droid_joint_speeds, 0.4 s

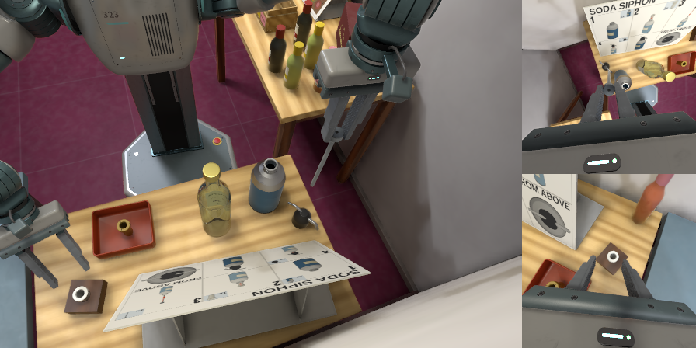R joints 62 50 -57 118 60 -84 39, 649 -240 125, 47 18 -87, 35 -94 0, 59. L joints 132 40 -108 78 119 -107 35, 608 324 460, 0 0 -100, -3 -100 0, 25. Torso joints 648. Base. Camera 906 79 922, -46 18 -87, 24 97 8

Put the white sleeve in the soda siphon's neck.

[-0.11, -0.08, -0.06, -0.25, -0.16, 0.17, -0.13, 0.54, 0.00, 0.00, 0.00, 0.00, 0.00, 0.00, 0.00, 0.88, 0.000, 0.000, 0.000, 0.000]
